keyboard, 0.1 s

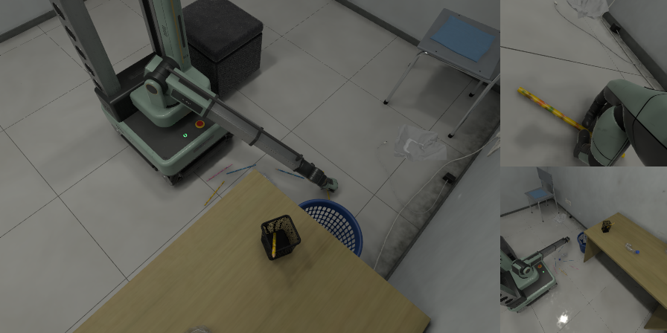R 476 1629 777, 0 100 0, 100 0 8, 0, tips 18 37 105, 19 55 107, 7 44 66, -10 42 59. Camera 1624, 3 87 49, 100 -3 0

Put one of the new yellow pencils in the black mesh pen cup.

> r7
